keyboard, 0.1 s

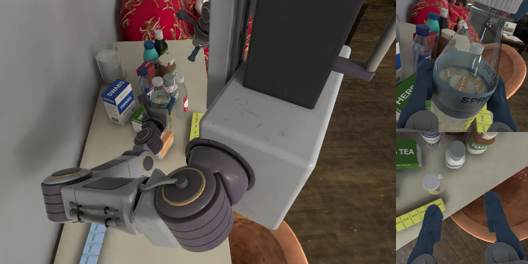R -9 500 786, -33 88 35, 23 -28 93, 50. L -116 580 624, 8 8 99, 100 0 -8, 62. Base. Camera 1536, 0 76 65, 100 0 0

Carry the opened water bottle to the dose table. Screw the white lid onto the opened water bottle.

L> a4 f3 s23 x9
